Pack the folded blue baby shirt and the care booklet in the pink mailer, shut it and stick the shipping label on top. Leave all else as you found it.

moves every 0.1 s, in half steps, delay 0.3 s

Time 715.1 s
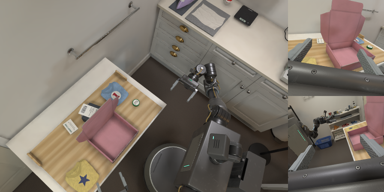C564 R581752375437507423424510564110e660802423 L484770264458507591591510541110e538806162

hold
R500498500 L500496500
R500490500e500490500 L500490500e500490500
R500480500e500480500 L500480500e500480500
R500470500e500470500 L500470500e503470501
R502462499e500462500 L502462499e500462500
R500452500e499454503 L500452500e497452499
R500444500e498446505 L500444500e492446497
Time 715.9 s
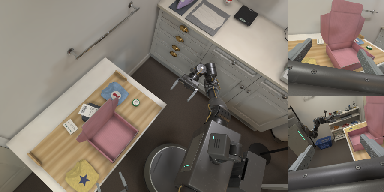C564 R581750375437507423424510564110e660800423 L484768264458507591591510541110e538804162

R500448500e499450503 L500448500e495448498
R500456500e500456500 L500454500e500456500
R500456500e500456500 L500456500e500456500
R500456500e500456500 L500456500e500456500
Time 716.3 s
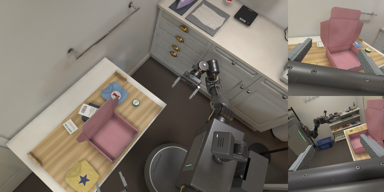C564 R581741375437507423424510564110e660791423 L484758264458507591591510541110e537795162

R500454500e500456500 L500456500e500456500
R500456500e500456500 L502456499e500456500
R500456500e500456500 L502456499e500456500
R500458500e499458498 L500458500e503458501
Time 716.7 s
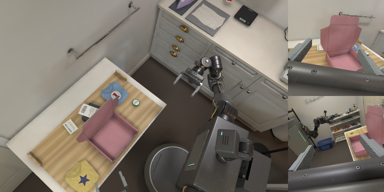C564 R581732375437507423424510564110e660782424 L484749264458507591591510541110e537785161

R500456500e499456498 L500456500e501456502
R500454500e500454500 L500454500e500454500
R502456499e500456500 L500454500e500456500
R502456499e500456500 L500456500e500456500
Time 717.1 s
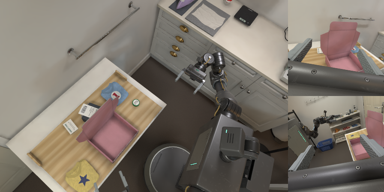C564 R581723375437507423424510564110e660773424 L484740264458507591591510541110e537777161

R500458500e500458500 L500458500e501458502
R500456500e500456500 L500456500e500456500
R500456500e500458500 L500458500e500458500
R500456500e500456500 L500456500e500456500
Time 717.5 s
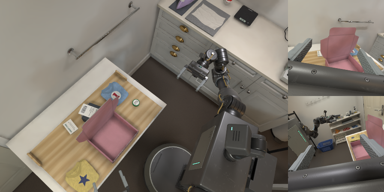C564 R581714375437507423424510564110e660764423 L484731264458507591591510541110e537768162

R500456500e500456500 L500456500e500456500
R500456500e500456500 L500456500e500456500
R500458500e500458500 L500458500e501460502
R500458500e500458500 L500458500e501458502
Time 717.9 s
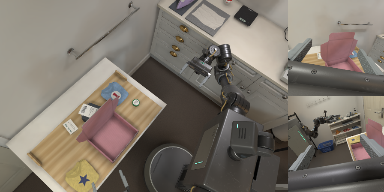C564 R581705375437507423424510564110e660755424 L484723264458507591591510541110e537759161

R500458500e501458497 L500456500e503458501
R500462500e502460495 L500462500e505460502
R500470500e504468494 L502470499e508470503
R500482500e503480496 L502482499e505482502
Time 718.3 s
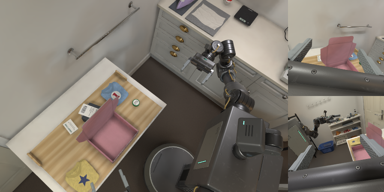C564 R581696375437507423424510564110e660747424 L484714264458507591591510541110e537750162

R500492500 L500492500e503492501
hold
R500498500
hold
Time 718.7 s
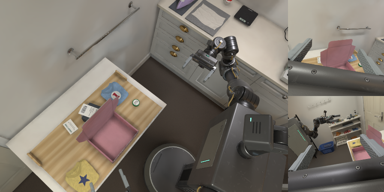C564 R581690375437507423424510564110e661740423 L484708264458507591591510541110e538744162

hold
B501500499
B508500494
B522500484
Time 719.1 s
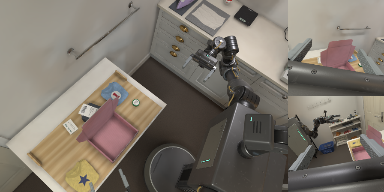C564 R581690375437507423424510564110e661740422 L484708264458507591591510541110e538744162

B537499473
L487504511 B549498464
B556498459
R496502506 B559498459
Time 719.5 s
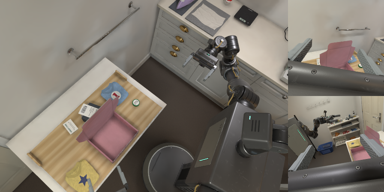C564 R581690378434507425425509566110e660740424 L480707269461506592592510539110e533744165

B556498460
B547498466
B535499475
B520500487
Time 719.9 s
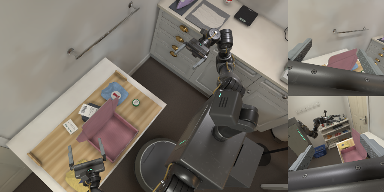C564 R570690396426507433434510574110e657740430 L458708300472507596596510527110e501744188

R504496494 L506496490
hold
hold
hold
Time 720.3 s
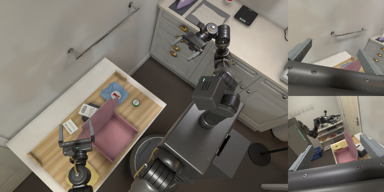C564 R566691406422507438439510578110e655740435 L448708318478507597597509521110e481744206

hold
hold
hold
hold
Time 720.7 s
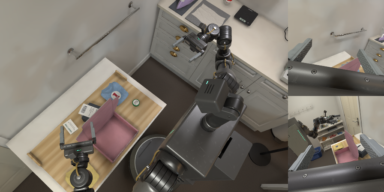C564 R568690404422507438439509578110e655740435 L450707315478507597597510521110e481744205

hold
L500500500
hold
R493494508501500497500 L490504503497500499478
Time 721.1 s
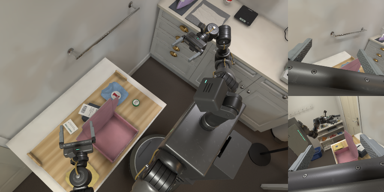C564 R568690405422507438439510578110e655740435 L449707316478507597597510521110e481744205

R485482519502500495500 L479510501492498497500
R467468533505500491500 L457522503485494496500
R450456548506500488500 L435538507479492493500
R437454557506500486500 L421548511473490491500
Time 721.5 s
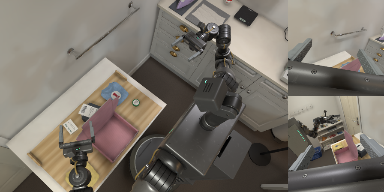C564 R567689406422508438439510578110e655739435 L448708316478508597597510521104e481743205

R431462555508500485500e470388552 L423556515471490490500
R430474549509500487500e447412546 L433558517472490489500
R429484545509502487500e416438543 L438562519472488487500
R411498545510502484500e388446540 L434578525471486485500
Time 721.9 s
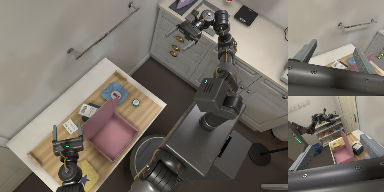C564 R556681415424517438439512578110e653720446 L435715318474524593596508525088e473735206

R392516543513502481500e388436534 L432594533467484482500
R380540536515500481500e409430524 L438610541465484479500
R382560528515502481500e418448513 L446614544465482479500
R394574515513502485500e424472508 L461614543466482481500e463508593
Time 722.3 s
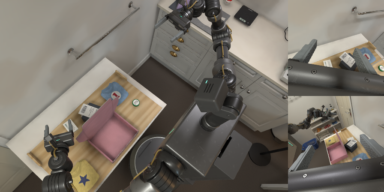C564 R541679424426529439440513579110e638706454 L422730322470544584595505532088e464728213

R402580505514502487500e424490503 L472614542466482481500e466500587
R408590498513502489500e424504499 L481618543468482480500e469492584
R411598494513502489500 L485620543468482480500e475500592
R413604491513500489500 L490622540468482480500e484508601
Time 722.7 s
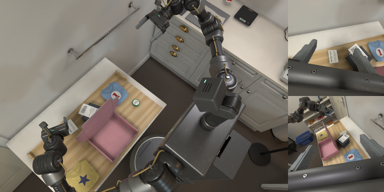C564 R518691429430543443442513580110e620695458 L412752331469567568591500542088e455731231

R420608485512500492500 L500624538467480478500e487504606
R427610482512500492500 L508624534465480477500e492500613
R432612479513500494500 L513618527462482476500
R438612477513498494500 L519610517464484475500
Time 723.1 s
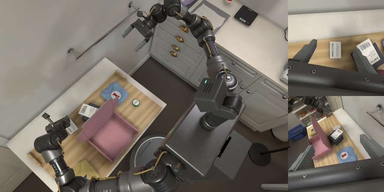C564 R501710428434553447443510582110e605697457 L409777339473584547585498553088e450731249

R440616473511498495500 L520596508466486476500
R449618471511498495500 L517570498473490482500
R451620468511498495500 L512540497481494487500
R459618466513498496500 L507516497
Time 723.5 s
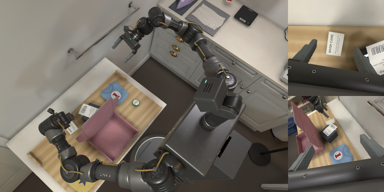C564 R488733425437560451443507582110e592704453 L411800344484596522577499563088e450731272

R466620465513496496500 L504504498
R475622466513494496500
R481622465514494498500
R492624464516492497500
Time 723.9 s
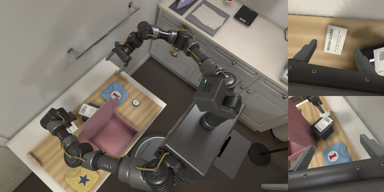C564 R478757419440566455441502581110e582713448 L413807344491599510575500566088e452729287

R505624464517490498500
R525618464517488498500
R546610462520486499500
R569594469520482499500
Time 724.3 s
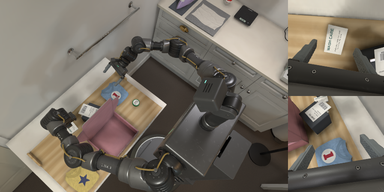C564 R475782412444572459437495578110e576723442 L413808344491599510575500566088e452729286

R585576473520482499500
R575550481515486499500
R554530487509490500500
R527512496504494500500
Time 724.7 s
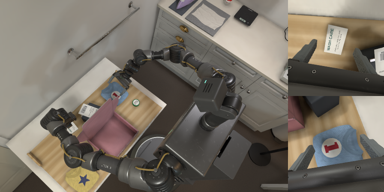C564 R485803405449577463429486569110e579733438 L413808344491599510575500566088e452729286

R508504498
hold
hold
R499500498
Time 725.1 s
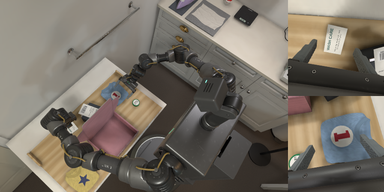C564 R495808403451580465425482563110e587736440 L413807344491599510575500566088e452729286

R496508495
R489520490500502500500
R482532486
R481540483
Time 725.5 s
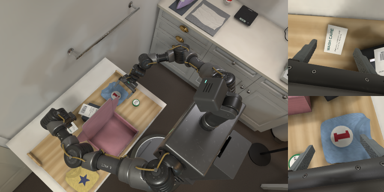C564 R495809403451580465425482563110e587736440 L413808344491599510575500566088e452729286

R482540482
R484538481
R487530486
R489520490
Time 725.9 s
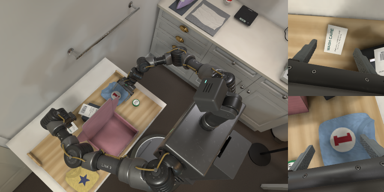C564 R491815400451580465425482564110e583739437 L413808344491599510575500566088e452729286

R486510502
R477506513501500502500
R470498521505502506500
R469486524510502511500
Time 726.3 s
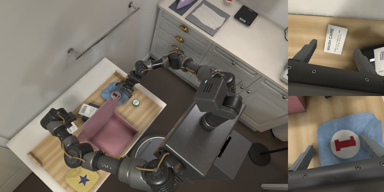C564 R489820398451580464425483564110e580742433 L413807344491599510575500566088e452729286

R474474519512502516500
R480462518516502519500
R484454517518500523500
R484452517519500522500
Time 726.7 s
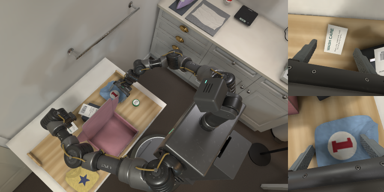C564 R484819401449579467425478563110e577741432 L413808344491599510575500566088e452729286

R480456518518500520500
R476464520516500519500
R476480520512500516500
R480498518510500511500
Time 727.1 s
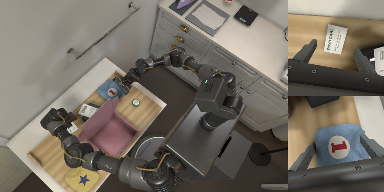C564 R481810404437574476430460559110e581740436 L414807344491599510575500566088e452729286

R483512515505500506500
R486518511503500505480
R497520504
R507516492501500502460
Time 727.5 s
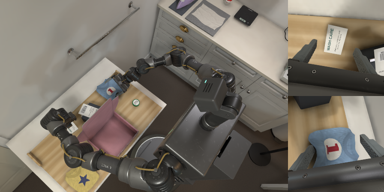C564 R476807408430570482434449555110e583739436 L413808344491599510575500566088e452729286

R515512486
R517512485500500500467
R518514487
R515514486500500500475
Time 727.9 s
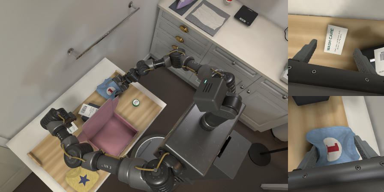C564 R476810408429568483435447555076e582741435 L413808344491599510575500566088e452729286

R516514488
R516512488500500500475
R514510489
R511508490e501498502
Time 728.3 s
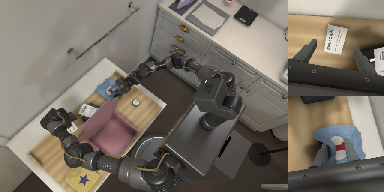C564 R479813405429568483435447555031e585743435 L413808344491599510575500566088e452729286

Re497494504
R505506496
hold
R503504496499500498500
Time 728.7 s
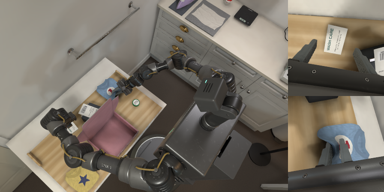C564 R481814404429568483436446555018e587745435 L413807344491599510575500566088e452729286

R500492500e492486506
R496476502500500500500e493478512
R488448508503500501500
R486426511504500503500
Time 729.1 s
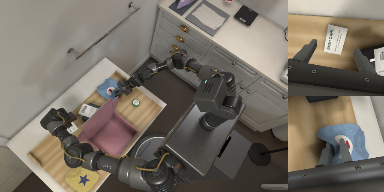C564 R481814404428568484436446555018e587744435 L413808344491599510575500566088e452729286

R483412515504500505500
R485410514503500505500
R483410515504500505500
R483410515504500505500
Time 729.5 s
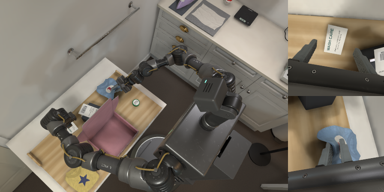C564 R479804405428568485437445554018e585738438 L413808344491599510575500566088e452729286

R483410515505500506500
R484418512
R487434511502498504500
R492456506502500504500
